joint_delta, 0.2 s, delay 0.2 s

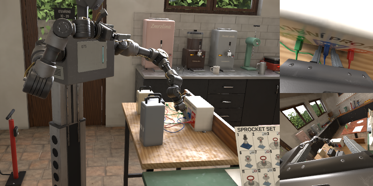R joints 70 38 -13 119 -65 25 -64, 450 -119 663, 5 100 -7, 96 -7 -28, 110. L joints 34 74 -70 99 -40 -45 -34, 423 605 59, 34 39 -86, 76 -65 0, 30. Torso joints 915. Base. Camera 1380 -1087 757, -61 74 -27, 77 64 4

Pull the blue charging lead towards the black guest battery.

R499501501501500500500500 L504508504517483495513500 B500500500
